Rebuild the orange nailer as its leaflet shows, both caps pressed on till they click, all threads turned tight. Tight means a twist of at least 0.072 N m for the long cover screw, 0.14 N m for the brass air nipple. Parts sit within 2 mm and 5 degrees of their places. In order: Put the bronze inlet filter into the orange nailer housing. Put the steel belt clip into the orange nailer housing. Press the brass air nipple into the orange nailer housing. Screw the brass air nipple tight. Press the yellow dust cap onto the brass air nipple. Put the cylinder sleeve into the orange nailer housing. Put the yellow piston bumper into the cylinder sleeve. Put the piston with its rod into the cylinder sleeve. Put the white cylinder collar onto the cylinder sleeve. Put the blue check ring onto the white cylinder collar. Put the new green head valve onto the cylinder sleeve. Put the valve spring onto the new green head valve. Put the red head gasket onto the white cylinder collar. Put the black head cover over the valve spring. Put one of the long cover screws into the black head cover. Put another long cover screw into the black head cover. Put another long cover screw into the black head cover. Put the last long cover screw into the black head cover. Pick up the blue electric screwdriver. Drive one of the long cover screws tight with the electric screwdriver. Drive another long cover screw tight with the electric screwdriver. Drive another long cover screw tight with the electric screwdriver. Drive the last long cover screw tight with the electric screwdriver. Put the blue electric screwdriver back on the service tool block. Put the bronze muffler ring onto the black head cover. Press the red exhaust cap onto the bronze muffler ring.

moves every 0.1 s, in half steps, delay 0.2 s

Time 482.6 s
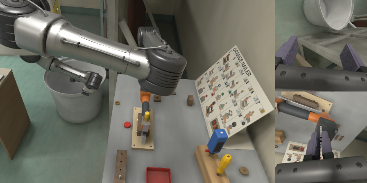C543 R518652444500600501453499588008e521586364 L443728506467572561527446580094e386659488

R500506500
R502508500
R502508500
R500510500
R500510500
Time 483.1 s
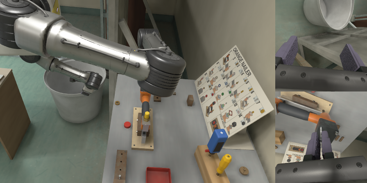C543 R518654444500600501453499588008e521587364 L443728506467572561527446580094e386659488

R500512500
R500512500
R498510500
R498510500
R500510500
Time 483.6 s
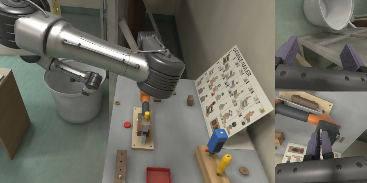C543 R518657444500600501453499588008e520589365 L443728506467572561527446580094e386659488

R502510500
R502510500
R500512500
R498512500
R500510500
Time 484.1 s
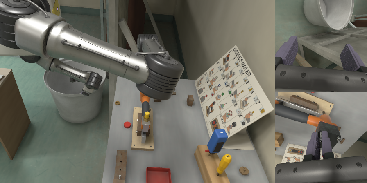C543 R519660444501600501453499588008e520590365 L443728506467572561527446580094e386659488

R500510500
R500510502
R500508502
hold
hold
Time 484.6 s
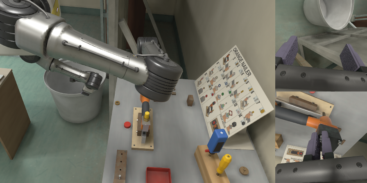C543 R518663444500600501453499588008e520592365 L443728506467572561527446580094e386659488

hold
R500500500500500500511
hold
hold
hold
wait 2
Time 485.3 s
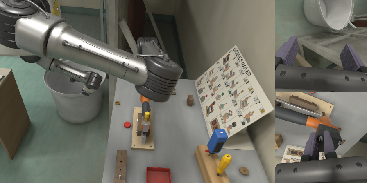C543 R518663444500600501453499588019e520592366 L443728506467572561527446580094e386659488

R500488496500498500523
R497466488500494500500e503474488
R492464465500488500500e498468466
R484482429498478500500e489472435
R477498406498472500500
